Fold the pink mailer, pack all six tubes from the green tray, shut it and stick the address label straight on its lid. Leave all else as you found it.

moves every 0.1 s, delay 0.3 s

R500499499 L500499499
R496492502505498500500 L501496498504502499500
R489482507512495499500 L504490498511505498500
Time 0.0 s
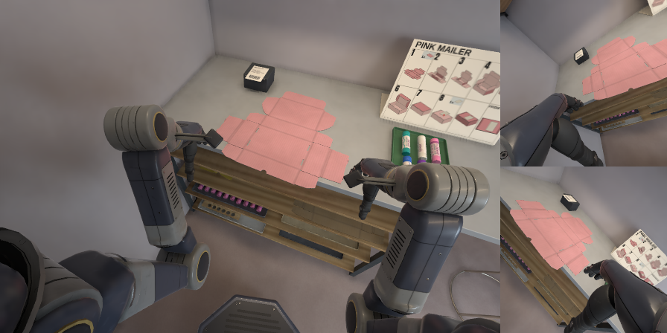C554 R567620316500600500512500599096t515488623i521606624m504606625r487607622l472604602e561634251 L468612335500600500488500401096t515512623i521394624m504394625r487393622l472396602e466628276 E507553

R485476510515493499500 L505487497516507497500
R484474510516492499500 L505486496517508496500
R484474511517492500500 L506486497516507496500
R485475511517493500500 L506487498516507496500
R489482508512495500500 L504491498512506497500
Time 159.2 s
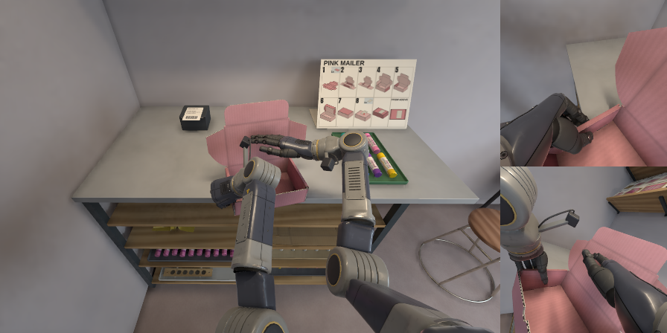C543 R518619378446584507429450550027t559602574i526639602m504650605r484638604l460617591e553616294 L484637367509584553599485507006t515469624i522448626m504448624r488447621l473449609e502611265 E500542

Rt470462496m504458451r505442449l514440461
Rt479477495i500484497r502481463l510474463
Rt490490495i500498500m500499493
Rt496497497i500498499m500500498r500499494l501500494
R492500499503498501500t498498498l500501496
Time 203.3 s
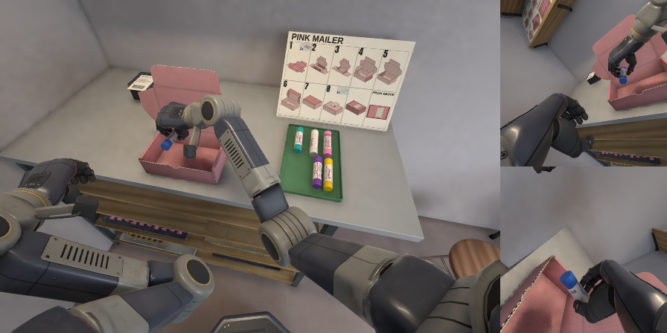C551 R444615372475588539408466518021t516527624i521563625m504562626r488557621l472559609e521610293 L415601315490593536525538411029t515475624i521431625m504432625r488431622l473429609e470624272 E494550

R496514501500500502500
R491528502501500503500
R493533501501499502500
R498531500
R501528499
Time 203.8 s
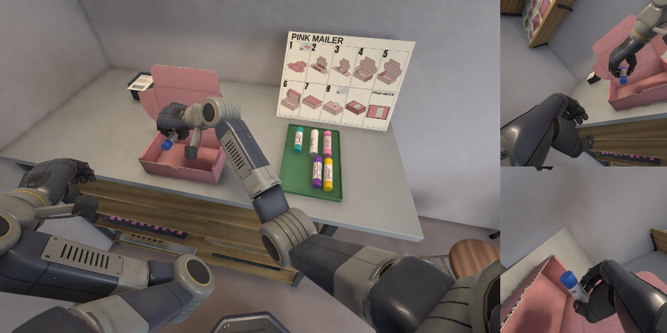C551 R443617373473588540408464518021t516527624i521563625m504562626r488557621l472559609e521611292 L415601315490593536525538411029t515475624i521431625m504432625r488431622l473429609e470624272 E494550

R502526499
R501520499
R501513499
R501506499
hold
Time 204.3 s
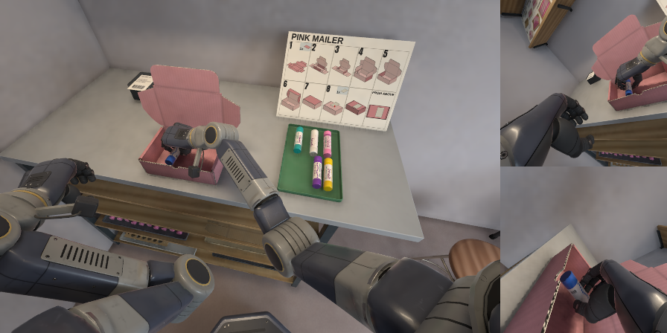C551 R441634374471587540409462517021t516527624i521563625m504562626r488557621l472559609e522615289 L415601315490593536525538411029t515475624i521431625m504432625r488431622l473429609e470624272 E494550

hold
R501500499
Rt499512497i500493498m500494498
Rt500504499i500498499m500498499r500499500
Rt500499500i500501500m500501500r500501500l500501500
Rt500498500i500502500m500502500r500502500l500503500
Rt500496500i500503500m500503500r500504500l500504500
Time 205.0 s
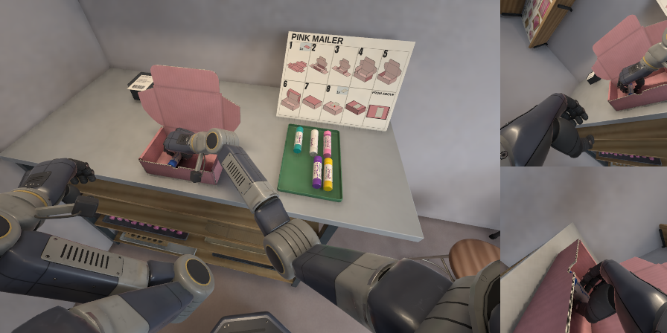C551 R441638374471587540409462517021t515527624i521563625m504563626r488557621l472559609e523616289 L415601315490593536525538411029t515475624i521431625m504432625r488431622l473429609e470624272 E494550

Rt500495500i500504500m500504500r500505500l500505500
Rt500488500i500510500m500512499r500513500l501513500
R501500499t500487500i500508500m500509499l501512500
Rt500486501i500505500r500511500l500511500
Rt501488501r500506500
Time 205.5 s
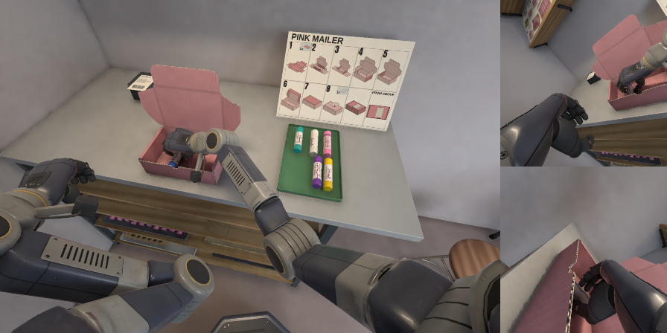C551 R441638374471587540409462517027t515526623i521568625m504567626r488562622l472564609e523616289 L415601315490593536525538411029t515475624i521431625m504432625r488431622l473429609e470624272 E494550

Rt501489501
hold
R502501499t502490501
R502490499t502490501
R503477499
R505459499500501499500t500500501
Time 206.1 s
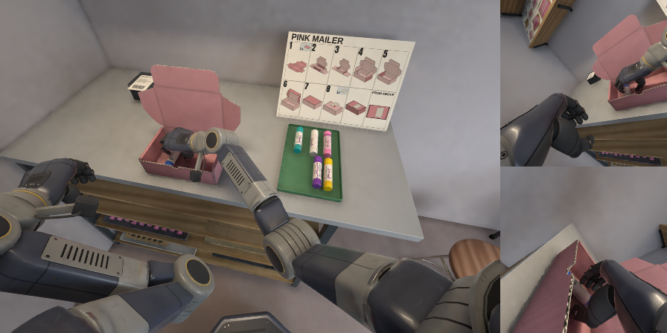C551 R441637374471587540409462517042t514519623i521575625m504575625r488576622l472577609e523615289 L415601315490593536525538411029t515475624i521431625m504432625r488431622l473429609e470624272 E494550

R511450496500500497500t499507500
R525456491500500496500t499508500
R540470487500500494500t500506499
R551484485500500493500
R558494485500500493500
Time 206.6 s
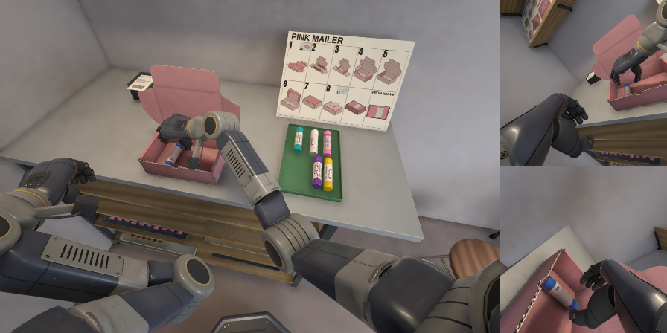C551 R444622373474588540408464517048t515512625i521575625m504576625r488576622l472577609e522613291 L415601315490593536525538411029t515475624i521431625m504432625r488431622l473429609e470624272 E494550

R560499486500501494500t500501500e519516491
R561501487500501494500
R561503488500500494500
R561504490501500494500
R561505491501501494500
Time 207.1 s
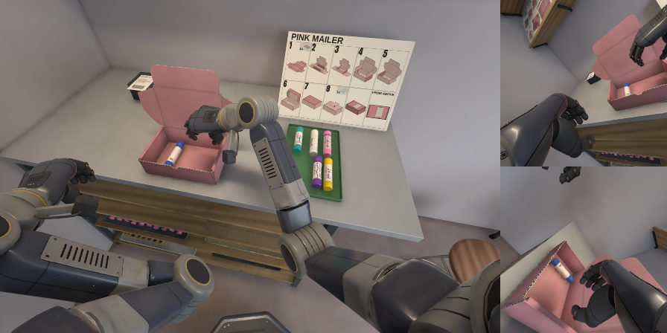C551 R472613366484590542405475518042t515518624i521575625m504576625r488576622l472577609e531620289 L415601315490593536525538411029t515475624i521431625m504432625r488431622l473429609e469623272 E494550

R561505492501501495500
R561505493501501495500
R561506493501501495500
R561506494501501495500
R561506494501502496500
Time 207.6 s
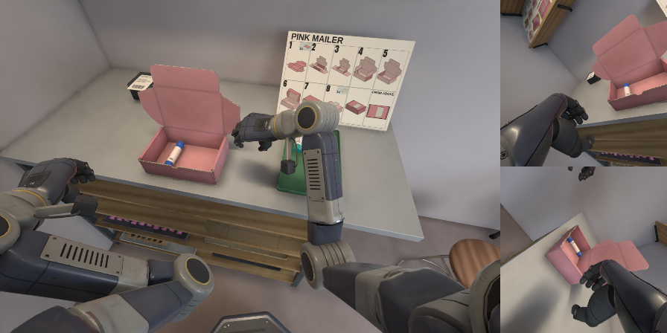C551 R505615361494590544403484519042t515519624i521575625m504576625r488576622l472577609e543626284 L415601315490593536525538411029t515475624i521431625m504432625r488431622l473429609e469623272 E494550

R561505494502503496500
R558507494502502496500
R544514496502502497500e507503494
R527520497501502498500
R512514498500501498500
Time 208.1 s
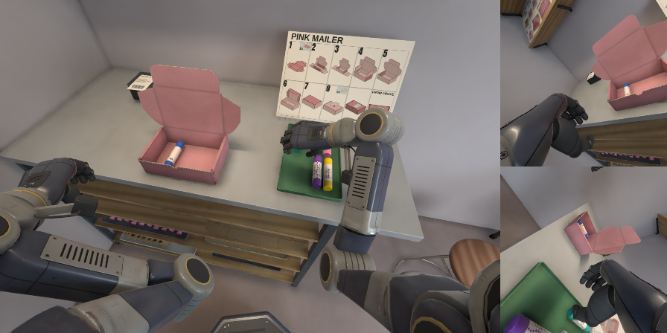C551 R539618358503588547403491522042t515519624i521575625m504576625r488576622l472577609e553628281 L415601315490593536525538411029t515475624i521431625m504432625r488431622l473429609e469623272 E494550

hold
hold
hold
hold
hold
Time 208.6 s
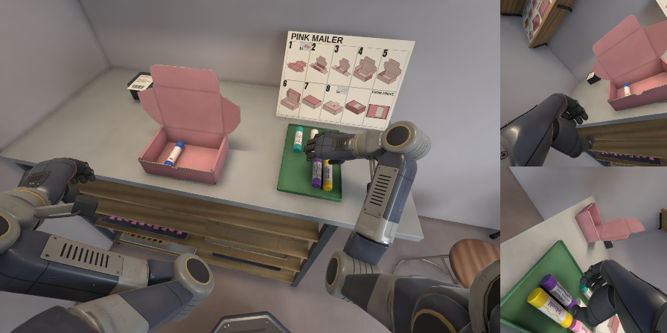C551 R553625357507587548403494524042t515519624i521575625m504576625r488576622l472577609e555630278 L415601315490593536525538411029t515475624i521431625m504432625r488431622l473429609e469623273 E494550

R499499500
hold
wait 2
R500511498500498500500
R500521498500497500500
R500522498501498500500
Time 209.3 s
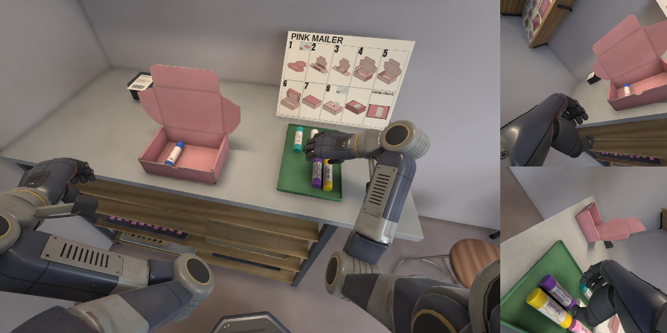C551 R553625358507587548403495524042t515519624i521575625m504576625r488576622l472577609e555630278 L415601315490593536525538411029t515475624i521431625m504432625r488431622l473429609e469623272 E494550

R500518498501499500500
R500517499
R500516500
R500509499
hold
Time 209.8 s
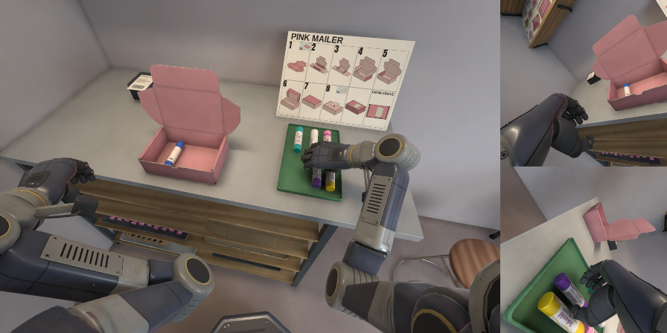C551 R553635357506587549402495521041t515519624i521575625m504576625r488576622l472577609e555632273 L415601315490593536525538411029t515475624i521431625m504432625r488431622l473429609e469623273 E494550

hold
hold
hold
hold
Ri500499500r500499500
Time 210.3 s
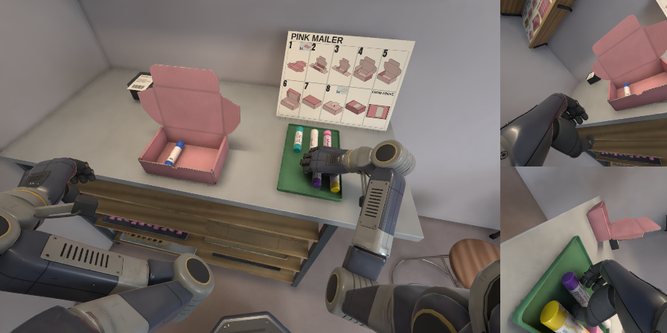C551 R553639357505587549402495521042t515519624i521575625m504576625r488576622l472577609e554633270 L415601315490593536525538411029t515475624i521431625m504432625r488431622l473429609e469623273 E494550

Rt500504500i500495500m500495500r500495500l500496500
Ri500495500
Rt500504500i500495500r500495500l500496500
Rt500504500i500495500m500495500r500495500l500495500
Ri500495500r500495500l500495500
Rt500503500i500495500m500495500r500495500l501495500
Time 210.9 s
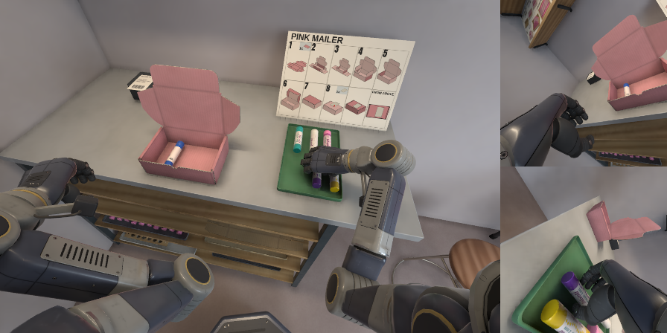C551 R553638357505587549402495521034t515522624i521571625m504571625r488571622l472574609e554633270 L415601315490593536525538411029t515475624i521431625m504432625r488431622l473429609e469623273 E494550

Rt500504500i500495500m500495500r500495500l501494500
Ri500495500m500495500r500495500l500494500
Rt500499500i500499500m500495500r500495500l500494500
Rt500501500i500498499m501500500r500495500l500495500
Rt500509498i500495498m500500499
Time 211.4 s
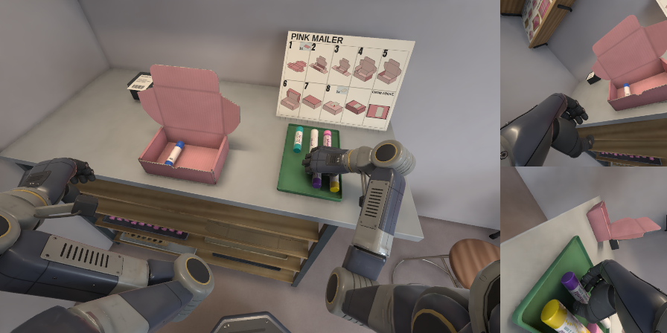C551 R553638357505587549402495521024t515526624i521564626m504565625r488564622l473566609e554633270 L415601315490593536525538411029t515475624i521431625m504432625r488431622l473429609e469623273 E494550

Rt501516496i499492498m500499499
Rt501519495i499491498m500496499
Rt502517495i499490497m500495498
Ri500488496m500494498r500499500l500499500
hold
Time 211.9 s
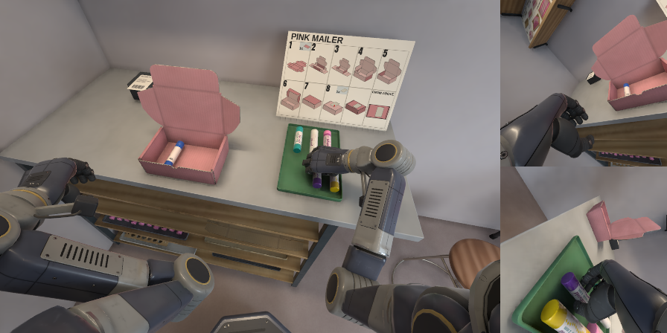C551 R553638357505587549402495521021t515528624i521563626m504564625r488558622l472560609e554633270 L415601315490593536525538411029t515475624i521431625m504432625r488431622l473429609e469623273 E494550

hold
R500492499t501517495
R501484499
R500472499
R494462500500499501500
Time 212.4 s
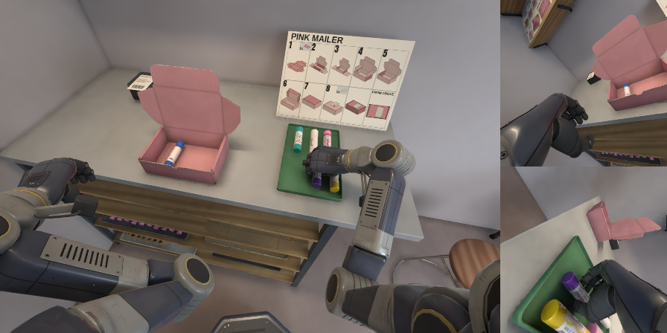C551 R553638357505587548402495521020t515528624i522563626m504563625r488558622l472559609e554633270 L415601315490593536525538411029t515475624i521431625m504432625r488431622l473429609e469623273 E494550

R474466504500499504500
R454476507500499507500
R445478507501499507500
R443476506501499506500
R444474505501499505500
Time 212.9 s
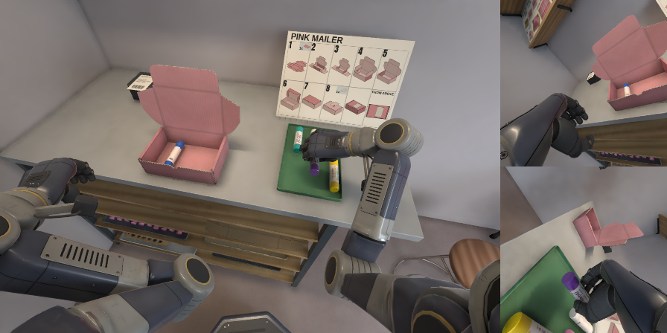C551 R545623359501587549402490520020t515528624i522563626m504563625r488558622l472559609e554629278 L415601315490593536525538411029t515475624i521431625m504432625r488431622l473429609e469623272 E494550

R445474504501499505500
R444476504501500505500
R443478505501500504500e477489512
R442482505501500503500
R440487506501500503500
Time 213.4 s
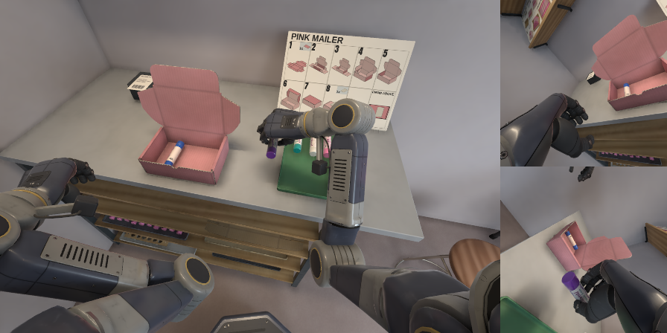C551 R514610362491587549404480518020t515528624i522563626m504563625r488558622l472559609e547626284 L415601315490593536525538411029t515475624i521431625m504432625r488431622l473429609e469623272 E494550

R440495507
R440502508502500502500
R441511509502500502500t502517495i499489497
R443518510502500502500
R446524511
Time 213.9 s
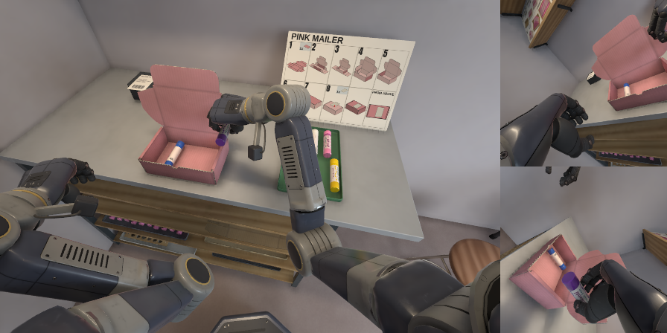C551 R481603366488586550405476518020t515528624i522563626m504563625r488558622l472559609e535620290 L415601315490593536525538411029t515475624i521431625m504432625r488431622l473429609e469623272 E494550

R451525510
R471517506
R492506501501500501500
hold
R503499500501500501500
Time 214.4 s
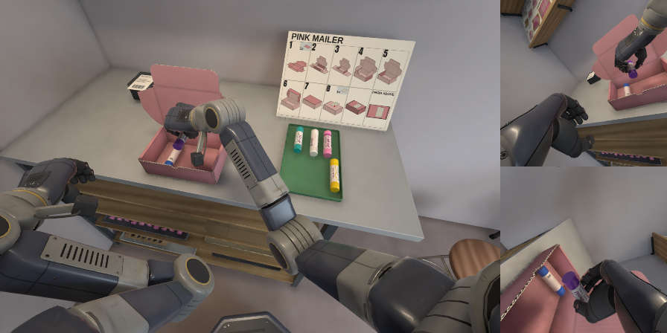C551 R451614371486585551405474518020t515528624i521563626m504563625r488557622l472559609e525615290 L415601315490593536525538411029t515475624i521431625m504432625r488431622l473429609e470623272 E494550

R502500500
hold
hold
hold
R502499499
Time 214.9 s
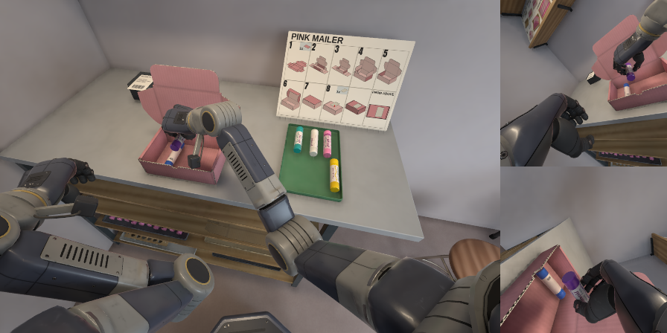C551 R450615372485584552406472518020t515528624i521563626m504563625r488557622l472559609e524615290 L415601315490593536525538411029t515475624i521431625m504432625r488431622l473429609e469623272 E494550

R503499499
hold
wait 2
R495513500500501502500
R491526501501501503500
R493531501501500502500
